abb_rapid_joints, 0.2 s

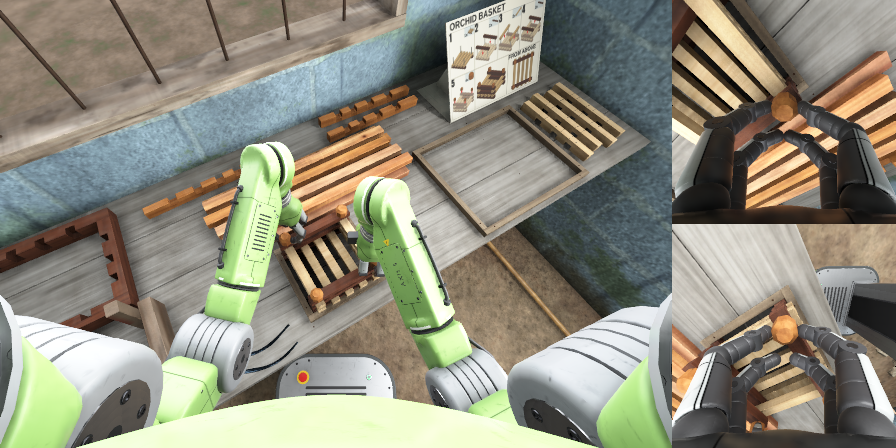R joints -23 -34 61 85 122 145 -36, 369 -77 912, 0 0 -100, -100 -2 0, 25, tips 18 -19 147, 18 22 147, -18 14 144, -18 -12 144. L joints -12 -23 61 71 125 141 36, 443 120 912, 0 0 -100, 20 98 0, 25, tips 19 21 147, 18 -20 147, -18 -7 143, -18 8 143. Torso joints 772. Base. Head 0 62. Camera 97 0 1600, 47 0 -88, 0 -100 0
T_ROB_R: MoveAbsJ [-23.0,-34.1,61.1,84.5,121.8,145.1,-35.8], vmax, fine, tool0;
T_ROB_R: g_MoveTo 25.3;
T_ROB_R: Set_thumb [18.0,-19.3,147.0];
T_ROB_R: Set_index [18.4,22.1,146.5];
T_ROB_R: Set_middle [-18.4,13.8,144.4];
T_ROB_R: Set_ring [-18.4,-11.8,144.4];
T_ROB_L: MoveAbsJ [-12.4,-22.5,61.5,70.8,124.9,141.1,36.0], vmax, fine, tool0;
T_ROB_L: g_MoveTo 24.8;
T_ROB_L: Set_thumb [18.8,20.6,146.8];
T_ROB_L: Set_index [18.4,-20.2,146.7];
T_ROB_L: Set_middle [-18.4,-7.3,143.2];
T_ROB_L: Set_ring [-18.4,7.8,143.1];
Set_torso [772.4];
Set_base [0.0,0.0,0.0];
Set_head [-0.1,62.0];

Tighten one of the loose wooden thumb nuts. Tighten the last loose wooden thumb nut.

T_ROB_R: MoveAbsJ [-21.8,-29.7,55.6,87.4,119.2,149.0,-12.5], vmax, fine, tool0;
T_ROB_R: g_MoveTo 10.2;
T_ROB_R: Set_thumb [19.0,-11.3,144.0];
T_ROB_R: Set_index [18.4,10.1,143.5];
T_ROB_R: Set_middle [-18.4,12.6,143.4];
T_ROB_R: Set_ring [-18.4,-10.6,143.4];
T_ROB_L: MoveAbsJ [-13.7,-25.1,65.6,67.8,127.1,138.3,11.9], vmax, fine, tool0;
T_ROB_L: g_MoveTo 9.5;
T_ROB_L: Set_thumb [18.8,12.6,144.8];
T_ROB_L: Set_index [19.4,-10.2,143.7];
T_ROB_L: Set_middle [-18.4,-10.3,144.2];
T_ROB_L: Set_ring [-18.4,10.8,144.1];
Set_base [-0.1,0.0,0.0];
Set_head [-0.1,61.9];
